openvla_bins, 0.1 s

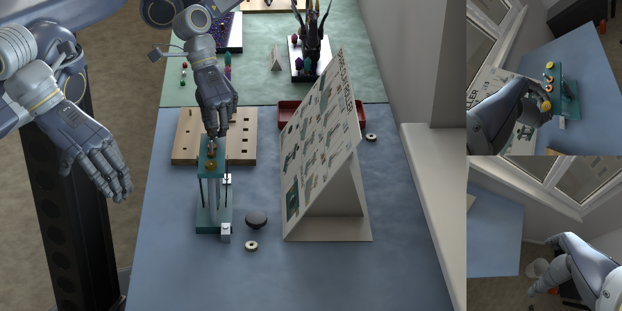R -218 36 1226, 3 82 56, 90 23 -38, 96, tips 15 -12 123, 21 106 124, 4 106 125, -13 107 122, -28 104 102. L -46 -58 1719, 3 82 57, -46 -50 74, 18, tips 18 -30 124, 23 -63 125, 6 -63 125, -10 -40 59, -21 -40 54. Base. Camera 1100, -3 -83 -56

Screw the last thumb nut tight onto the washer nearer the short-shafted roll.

128 128 128 128 128 128 255 128 128 128 128 128 128 128 128 128 128 128 128 128 128 128 129 128 128 129 151 142 8 127 129 128 128 128 128 128 128 128 128 128 128 128 127 126 128 128 128
